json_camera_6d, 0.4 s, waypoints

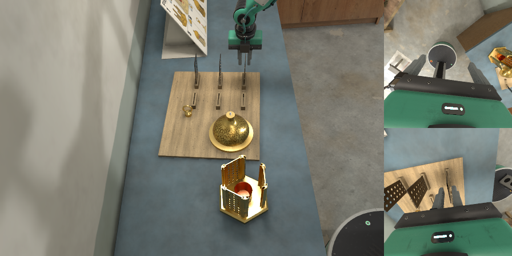R 188 -239 1280, 9 59 80, 99 3 -14, 20. L 364 280 529, 10 59 80, -65 -57 50, 110. Base. Camera 1026, -10 -59 -80
{"right": {"position": [0.188, -0.239, 1.280], "rotation": [0.112, -0.805, 0.583, 0.989, 0.035, -0.143], "gripper": 0.020}, "left": {"position": [0.364, 0.280, 0.529], "rotation": [-0.754, 0.571, -0.326, -0.649, -0.569, 0.504], "gripper": 0.110}, "base": [0.000, 0.000, 0.000]}

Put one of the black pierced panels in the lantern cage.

{"right": {"position": [0.188, -0.239, 1.281], "rotation": [0.112, -0.805, 0.582, 0.989, 0.035, -0.142], "gripper": 0.000}, "left": {"position": [0.364, 0.280, 0.529], "rotation": [-0.754, 0.570, -0.327, -0.649, -0.570, 0.503], "gripper": 0.110}, "base": [0.000, 0.000, 0.000]}
